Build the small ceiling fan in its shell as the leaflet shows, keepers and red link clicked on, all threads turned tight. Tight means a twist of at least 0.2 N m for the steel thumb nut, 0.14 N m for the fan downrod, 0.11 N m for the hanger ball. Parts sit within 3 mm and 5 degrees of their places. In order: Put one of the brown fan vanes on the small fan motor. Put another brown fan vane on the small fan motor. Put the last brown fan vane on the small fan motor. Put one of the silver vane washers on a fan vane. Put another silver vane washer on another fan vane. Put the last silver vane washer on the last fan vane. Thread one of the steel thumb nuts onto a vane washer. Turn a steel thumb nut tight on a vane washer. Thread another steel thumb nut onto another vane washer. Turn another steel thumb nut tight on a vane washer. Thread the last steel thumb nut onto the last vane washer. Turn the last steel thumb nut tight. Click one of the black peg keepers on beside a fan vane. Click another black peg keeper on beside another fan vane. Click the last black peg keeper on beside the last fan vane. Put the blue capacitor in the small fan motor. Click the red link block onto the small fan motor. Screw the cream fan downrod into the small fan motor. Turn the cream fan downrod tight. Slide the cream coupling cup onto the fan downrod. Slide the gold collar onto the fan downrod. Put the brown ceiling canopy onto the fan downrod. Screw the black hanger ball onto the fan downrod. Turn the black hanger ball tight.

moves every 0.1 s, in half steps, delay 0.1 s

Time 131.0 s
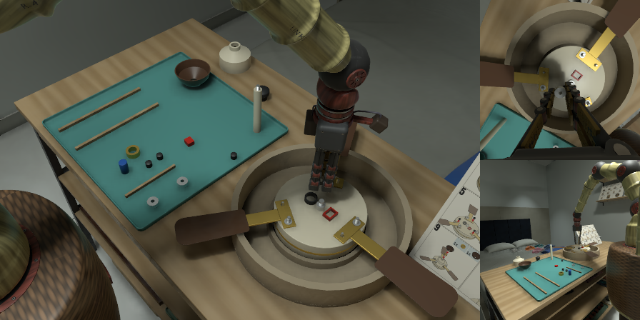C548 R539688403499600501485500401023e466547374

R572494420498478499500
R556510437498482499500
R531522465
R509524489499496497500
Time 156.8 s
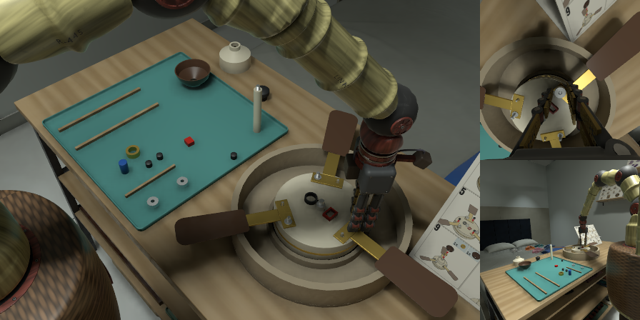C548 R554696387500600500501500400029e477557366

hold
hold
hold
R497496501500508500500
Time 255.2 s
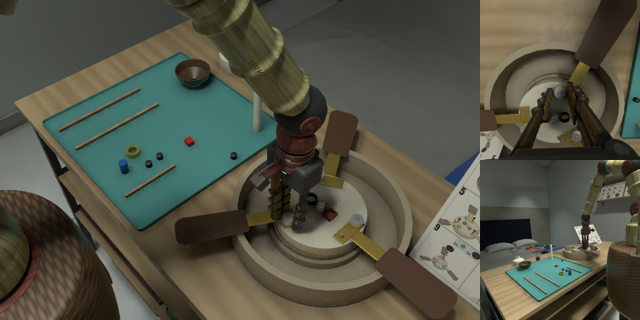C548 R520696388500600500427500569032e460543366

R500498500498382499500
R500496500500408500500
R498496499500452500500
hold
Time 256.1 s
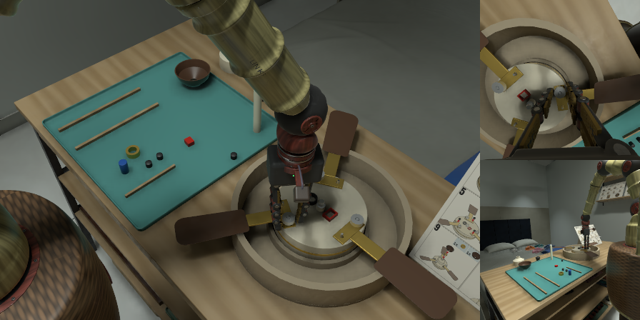C548 R520696388500600500400500491032e460543366

hold
hold
hold
hold
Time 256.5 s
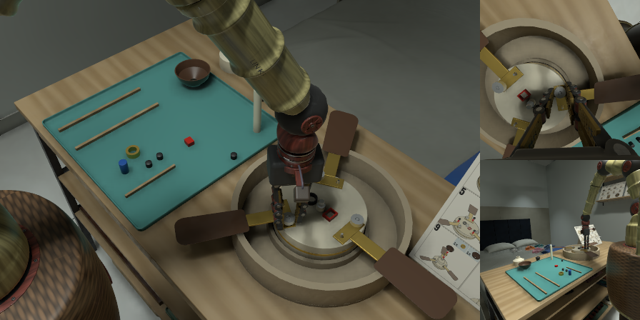C548 R520696388500600500400500491024e460543366

hold
hold
hold
R497498501500524500500
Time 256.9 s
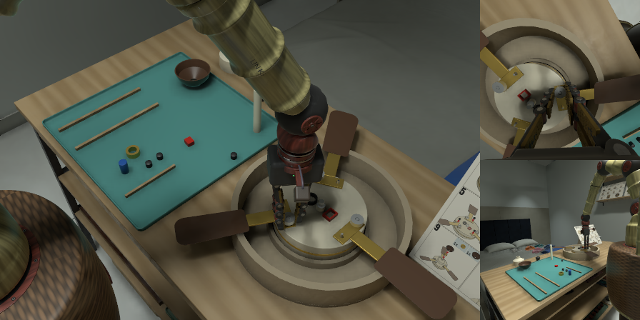C548 R520696388500600500400500491023e460543366

R498498499500568500500
R498498499500600500500
R498498499500610500500
R498498499500610500500
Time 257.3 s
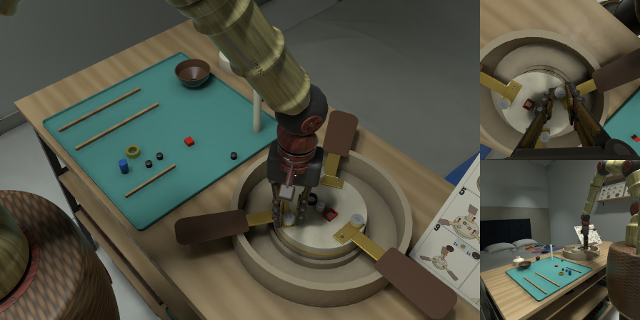C548 R520696388500600499405500531023e460543366

R498498499501612498500
R498498499501612498500
R498498499500612500500
R498498499502612501500
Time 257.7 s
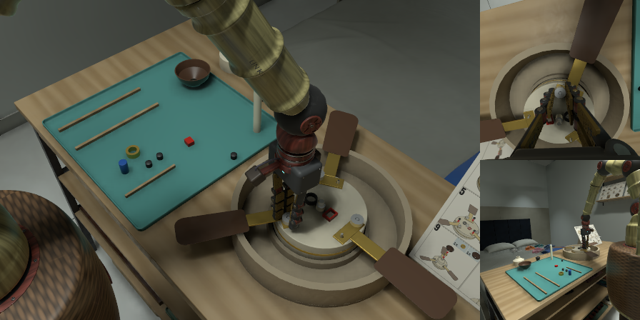C548 R520696388500600500456500590023e460543366

R498498499502612501500
R498498499500610500500
R498498499500610500500
R496498498500588500500
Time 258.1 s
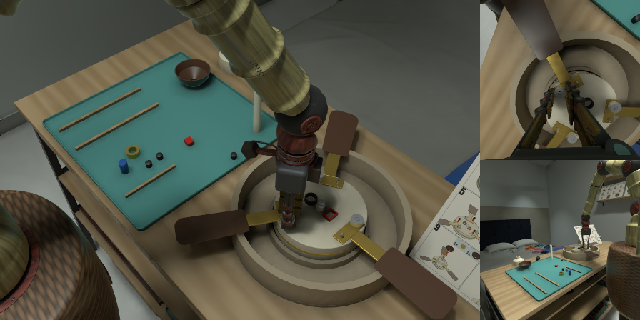C548 R519696388500600500533500594023e460543366

R499498497500548500500
hold
hold
hold
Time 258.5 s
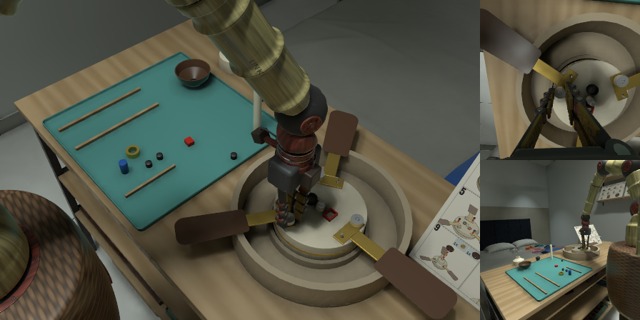C548 R519696388499600500567500575023e460543366

R497498497501502498511
hold
hold
hold
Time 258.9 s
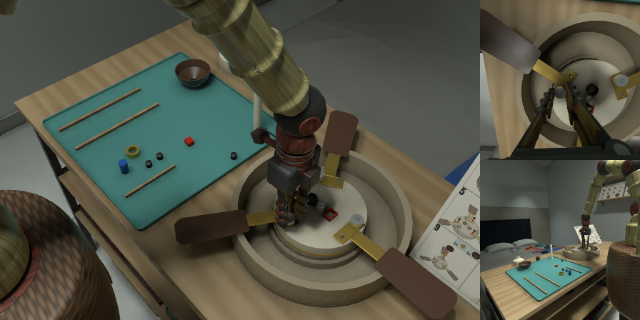C548 R519696388500600501567500574023e460543366

hold
R499496497
hold
hold
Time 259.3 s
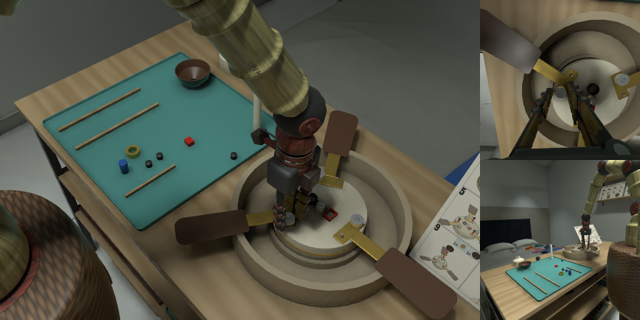C548 R519697388500600501568500574035e460543366

hold
hold
R498498499500498500466
hold
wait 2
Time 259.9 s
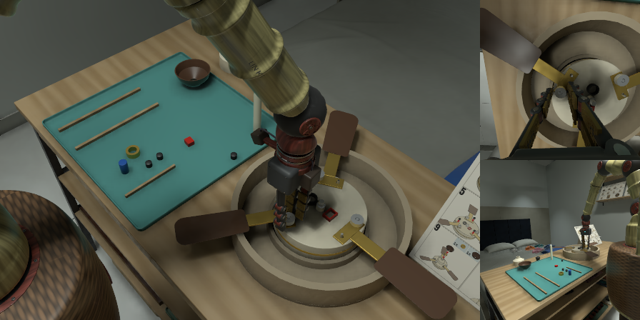C548 R519697388500600500567500574034e460543366

hold
hold
hold
hold
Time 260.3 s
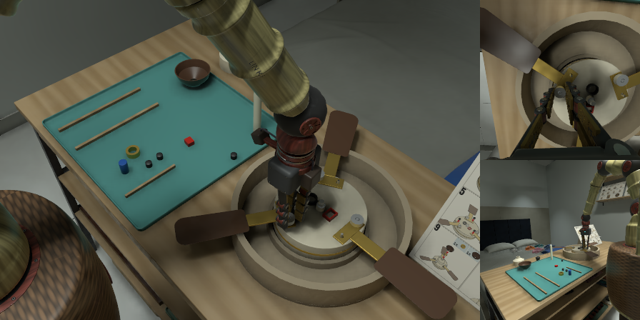C548 R520697388500600501567499574024e460543366

R496496498500508500500
R496496498500522500500
R496496498499526502500
hold
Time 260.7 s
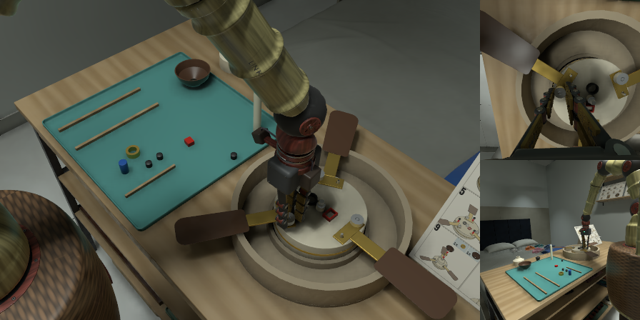C548 R520697388500600501571499571024e460543366

hold
hold
R496496498500500500511
hold
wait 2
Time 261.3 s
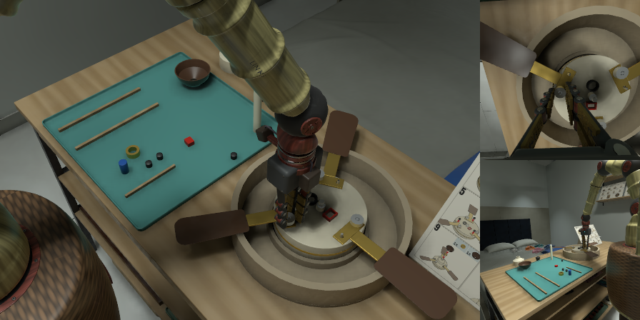C548 R520697388500600500575500566023e460543366

hold
hold
hold
hold
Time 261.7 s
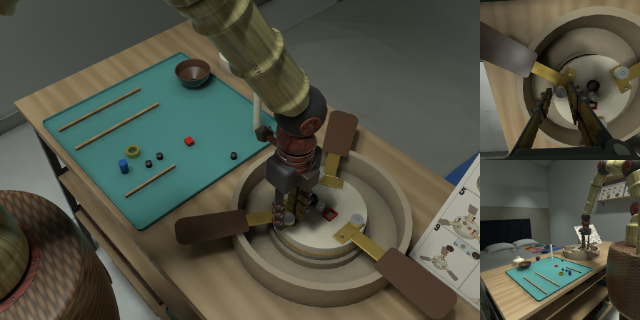C548 R519696388499600500575500566035e460543366

hold
hold
R498496499501500498466
hold
hold
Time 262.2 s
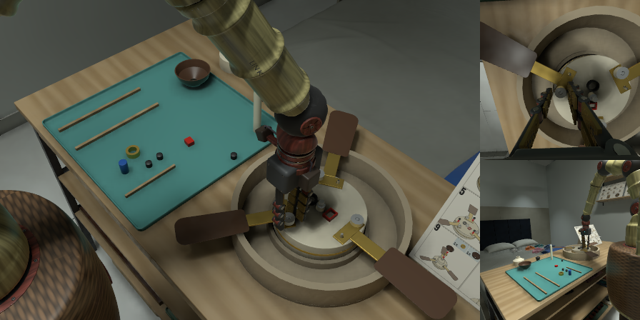C548 R519696388500600500575500566035e460543366

R498498499
hold
hold
hold
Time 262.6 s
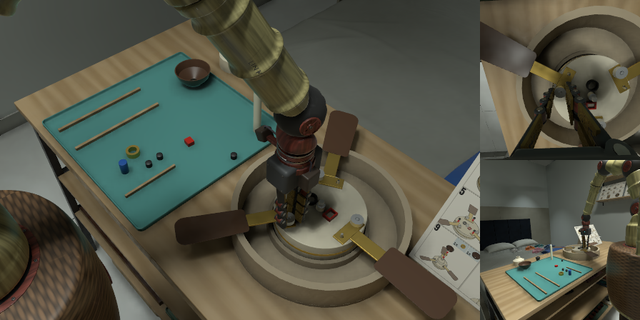C548 R520696388500600501575499566024e460543366

hold
R496498498500522500500
R496498498499558502500
R496498498499566502500
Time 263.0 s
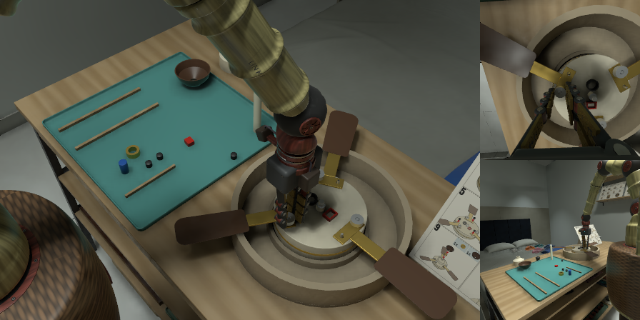C548 R520696388500600500579500562023e460543366

R498498499500540500500
hold
hold
R498496499500514500500
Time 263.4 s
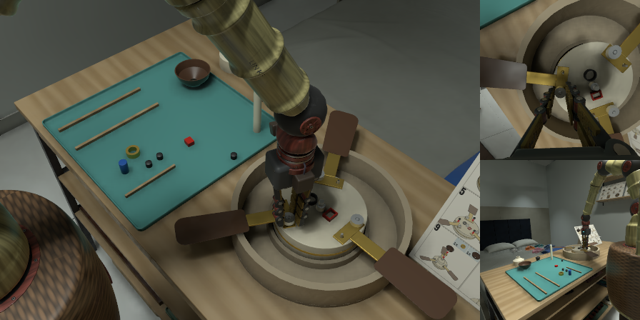C548 R519697388500600500593500536023e460543366

R498496499500526500500
R498496499500522500500
hold
hold
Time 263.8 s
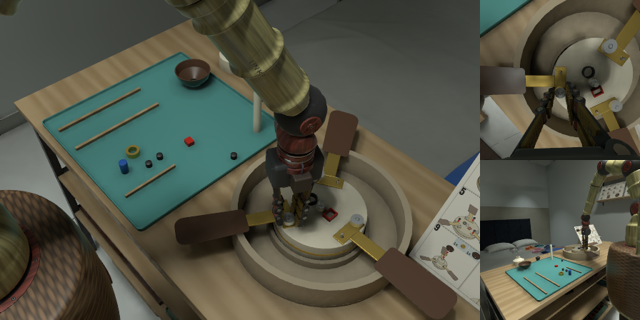C548 R519697388500600500597500525023e460543366

R497496497500514500500
R497496497500526500500
R497496497500520500500
hold
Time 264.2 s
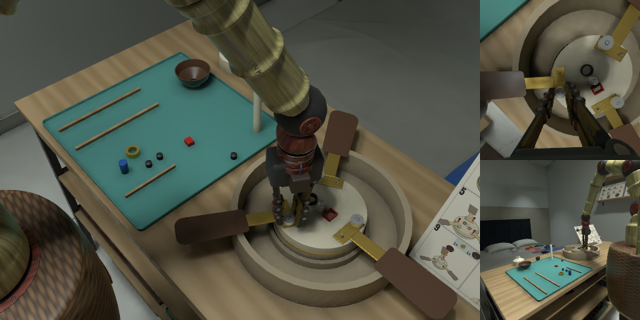C548 R519697388500600501599500516023e460543366

R497498497498502499500
hold
hold
R497496497500514500500
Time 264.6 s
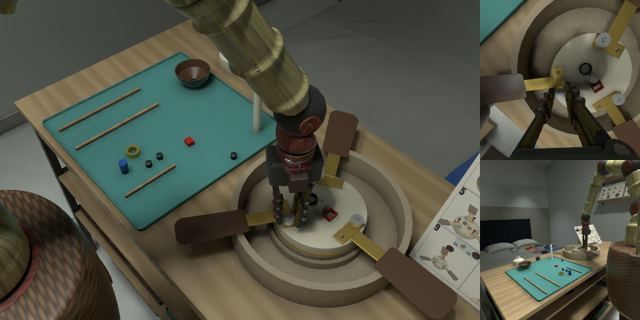C548 R520697388500600500599500512023e460543366

R497496497500526500500
R497498497500522500500
hold
hold
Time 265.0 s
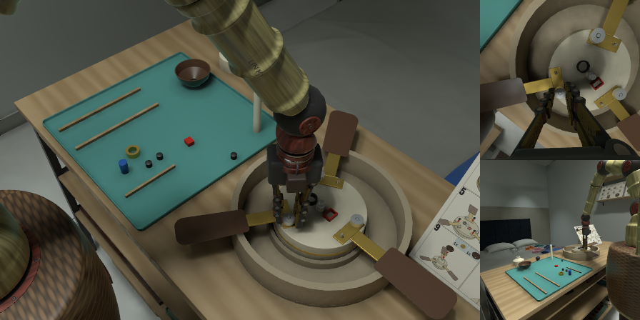C548 R520697388500600501600500502024e460543366

R497498497499504502510
hold
hold
hold
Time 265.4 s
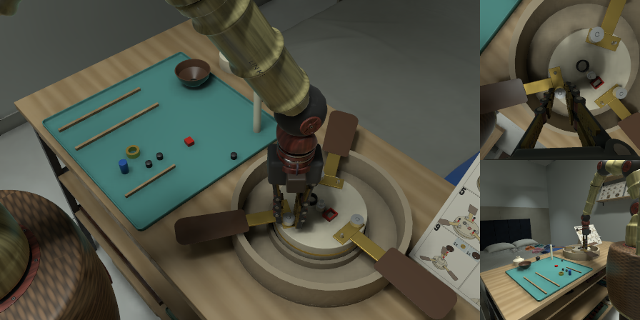C548 R520697388500600500600500500024e460543366

hold
R498496499
hold
hold
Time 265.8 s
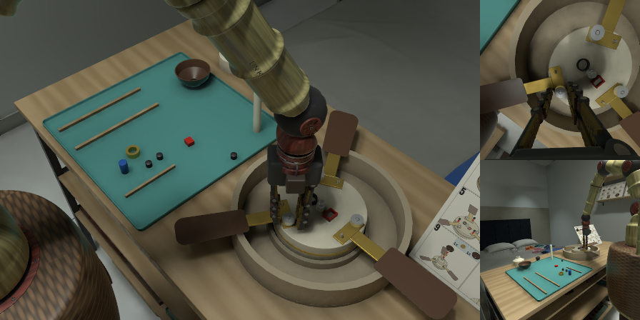C548 R519697388500600500600500499034e460543366

hold
R498496499500500500466
hold
hold
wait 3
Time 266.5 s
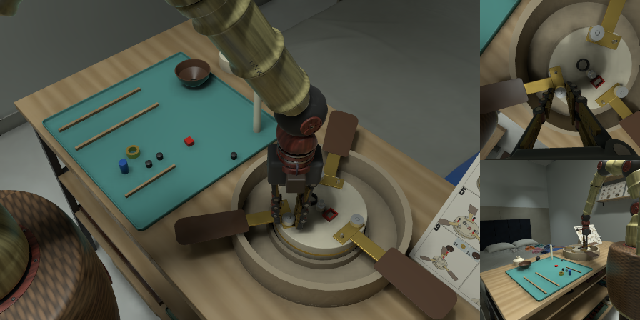C548 R520696388500600500600500499025e460543366

hold
hold
R496498498500502500500
R496498498500514500500
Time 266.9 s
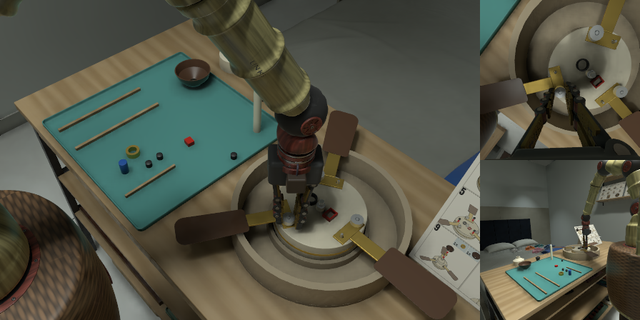C548 R520696388500600500600500499023e460543366

R496498498500528500500
R497498501500524500500
hold
hold
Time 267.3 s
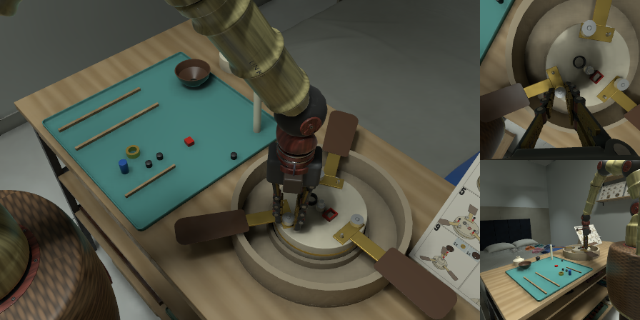C548 R519697388500600500599500486023e460543366

R498496499500510500500
R498496499500518500500
R498496499500516500500
hold
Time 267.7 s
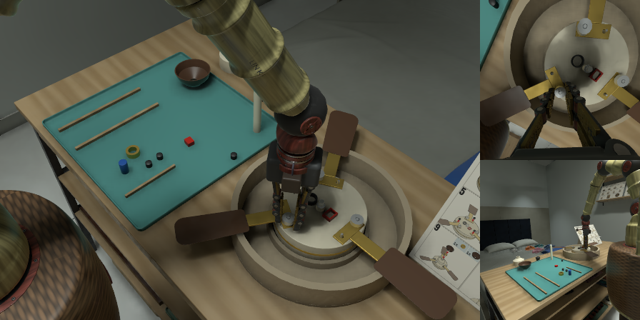C548 R519697388500600500598500479023e460543366

hold
R498496499500512500500
R498496499500520500500
hold
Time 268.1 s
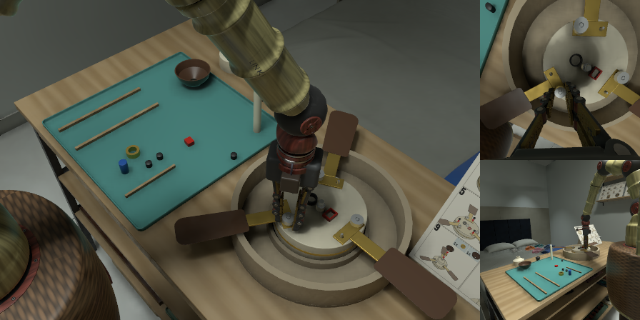C548 R519697388500600500596500473023e460543366

R498498499501506498500
hold
hold
hold
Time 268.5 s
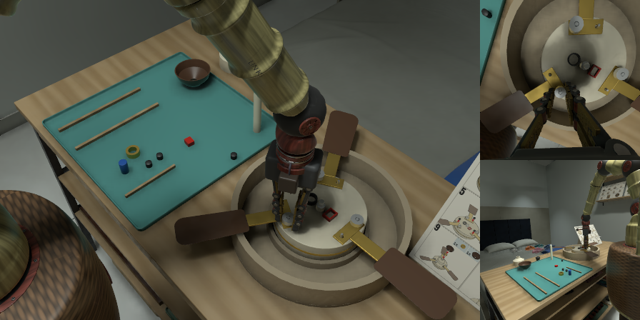C548 R519697388500600500595500469023e460543366

hold
R499496497500510500500
R499496497500518500500
R499496497500516500500
hold
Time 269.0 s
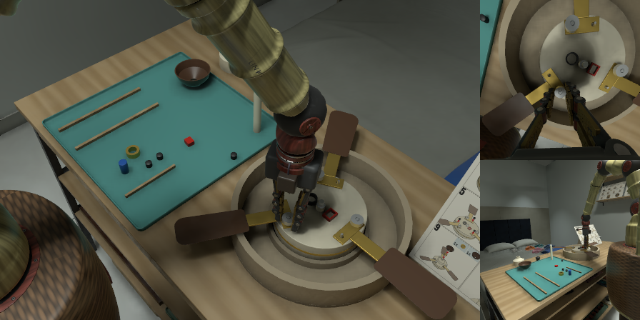C548 R519697388500600501593500463023e460543366

hold
R499496497498512499500
R499496497498520499500
R499496497500516500500
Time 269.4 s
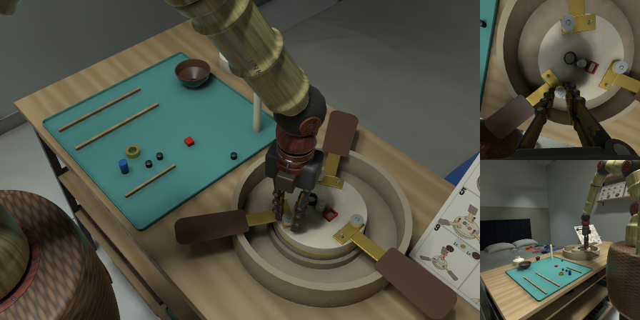C548 R519697388500600500590500457023e460543366

hold
hold
R497498497500510500500
R497498497500518500500
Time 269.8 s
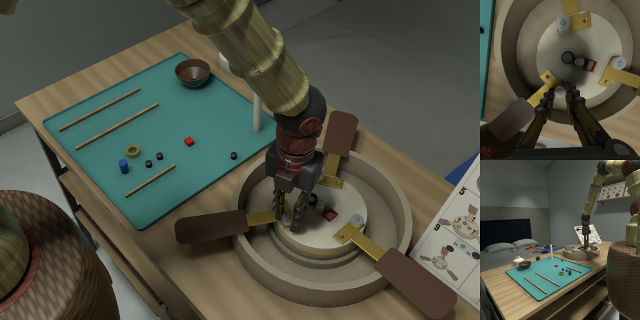C548 R519697388500600500588500453023e460543366

R497498497500516500500
hold
hold
R497496497497510501500
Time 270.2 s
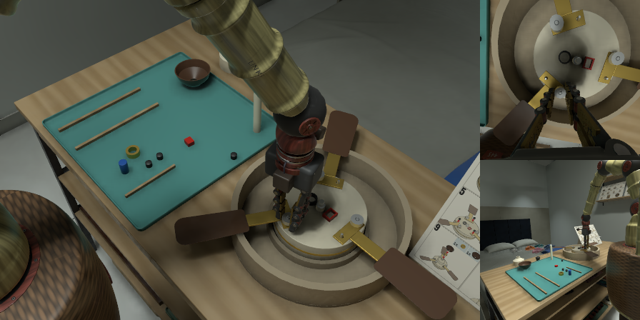C548 R520697388500600501584500446023e460543366

R497496497497518501500
R497496497500516500500
hold
hold
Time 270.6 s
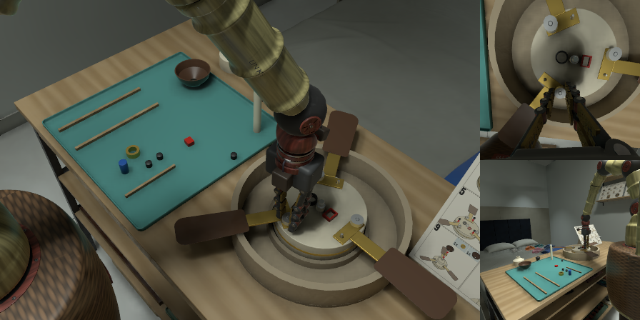C548 R520697388500600501579500439023e460543366

R495498496497510501500
R495498496497518501500
R495498496499516502500
hold
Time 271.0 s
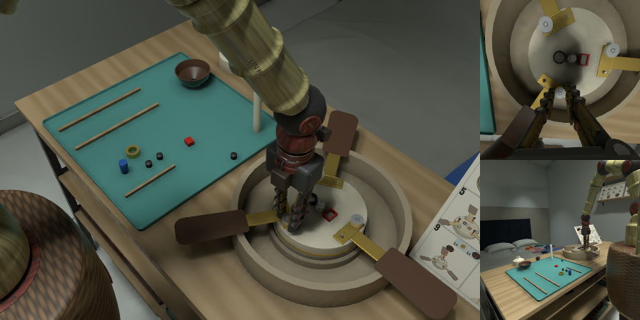C548 R520697388500600500574500433023e460543366

hold
R495498498500502500511
hold
hold
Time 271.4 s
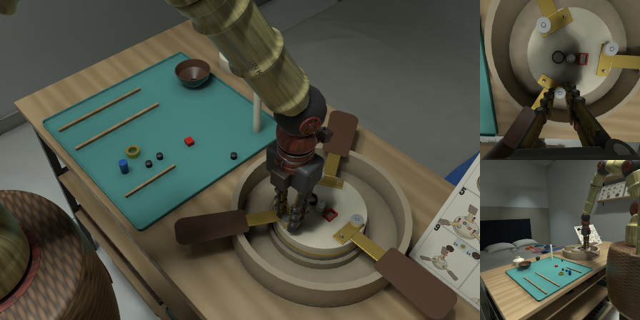C548 R520697388501600501573500432023e460543366

hold
hold
hold
hold
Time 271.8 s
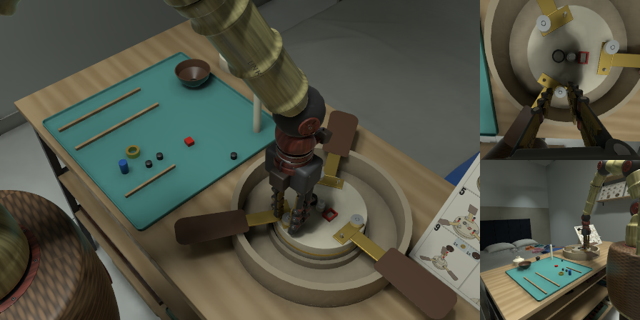C548 R519697388500600500573500432035e460543366

R500496500
hold
hold
hold
R497472501500498500500
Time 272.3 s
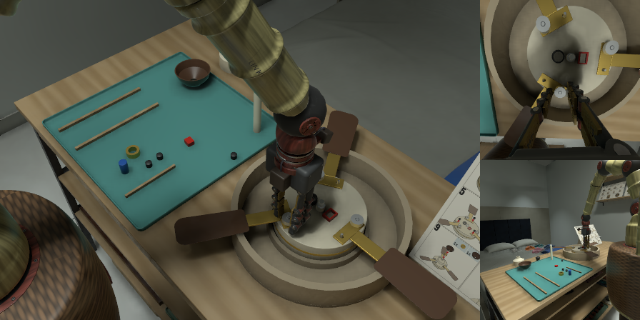C548 R519697388500600500573500432035e460543366

R492450509500490500500
R474454550500458500500
R452480595500424500500
R441504623498404499500
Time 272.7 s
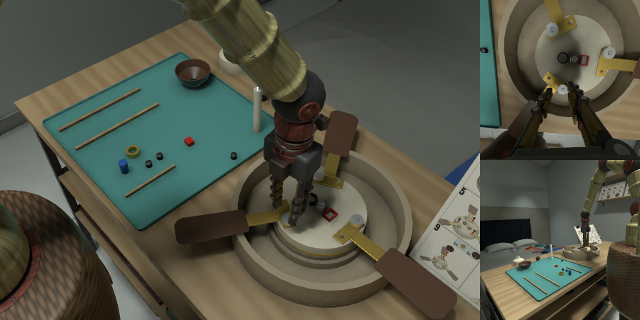C548 R518690391500600501581500441035e455539367

R439514628500398500500
R437518628500396500500
R438516626502394501500
R436514625502394501500
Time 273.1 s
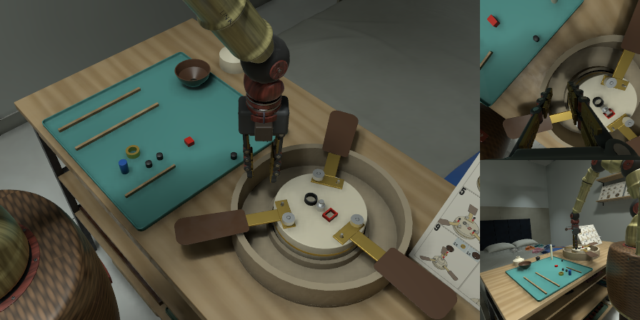C548 R506692417500600499600500508034e451541381

R438520621502400501500
R451536601502418501500
R467554571502440501500
R483556534504466502500
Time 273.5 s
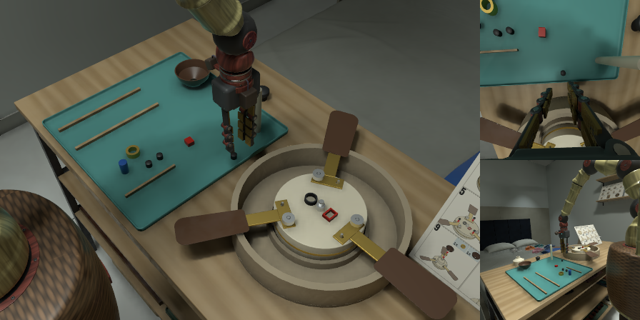C548 R494697442501600499572500569035e447546395

R493542510
R501520498
hold
hold
